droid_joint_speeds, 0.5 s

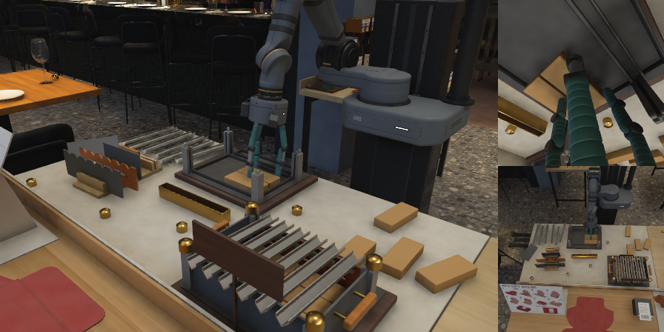R joints 85 -82 30 130 0 13 80, 404 -172 53, 15 0 -99, -99 -1 -15, 77. Torso joints 723. Base. Camera 1213 502 544, -68 -60 -41, -67 75 0

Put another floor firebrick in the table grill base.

[-0.03, 0.02, 0.02, -0.04, -0.01, 0.02, 0.00, 0.40, 0.000, 0.000, 0.000, 0.000]
